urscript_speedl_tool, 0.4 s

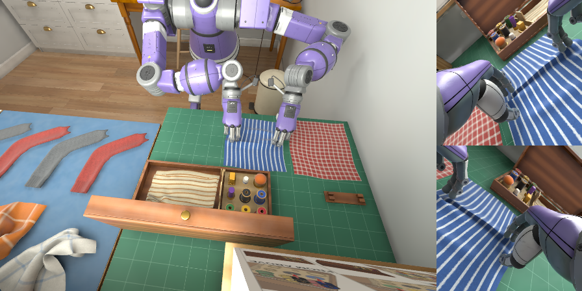R 58 592 485, 0 100 -2, -4 -2 -100, 34, tips 15 22 124, 24 71 126, 6 71 125, -10 40 66. L 217 592 467, -1 100 -1, 24 1 97, 34, tips 15 -22 124, 23 -71 125, 6 -71 125, -10 -40 66. Base. Camera 1379, 0 81 59, 100 0 0

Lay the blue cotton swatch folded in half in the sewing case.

speedl(in_tool([0.001, -0.001, 0.023, 0.00, 0.00, 0.00]), a=5) # right
rq_move(165) # right
set_thumb([0.000, 0.000, 0.000]) # right
set_index([0.000, 0.000, 0.000]) # right
set_middle([0.000, 0.000, 0.000]) # right
set_ring([0.000, 0.000, 0.000]) # right
speedl(in_tool([0.001, 0.000, 0.022, 0.00, 0.00, 0.00]), a=5) # left
rq_move(166) # left
set_thumb([0.000, 0.000, 0.000]) # left
set_index([0.000, 0.000, 0.000]) # left
set_middle([0.000, 0.000, 0.000]) # left
set_ring([0.000, 0.000, 0.000]) # left
set_base([0.000, 0.000, 0.000])
